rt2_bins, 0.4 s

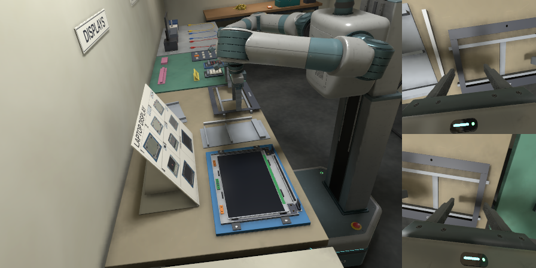R 443 -379 47, 0 9 -100, 0 -100 -9, 90. L 441 -127 45, 0 -9 -100, 1 -100 9, 90. Base. Camera 620 1050 660, 1 -84 -55, -99 6 -11

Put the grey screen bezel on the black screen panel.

0 129 132 123 128 128 128 75 128 123 123 128 128 128 76 128 128 128
